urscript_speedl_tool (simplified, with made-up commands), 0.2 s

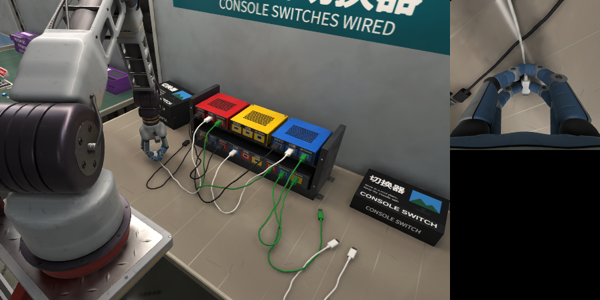R -252 666 862, 0 100 0, -90 0 -43, 0, tips 18 -4 147, 18 5 146, -18 14 145, -18 -12 145. Base. Camera 1481, 1 59 80, 100 -2 0

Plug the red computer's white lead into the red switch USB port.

speedl(in_tool([0.000, 0.000, 0.000, 0.00, 0.00, 0.00]), a=5)
rq_move(255)
set_thumb([0.000, 0.000, 0.000])
set_index([0.000, 0.000, 0.000])
set_middle([0.000, 0.000, 0.000])
set_ring([0.000, 0.000, 0.000])
set_base([0.000, 0.000, 0.00])
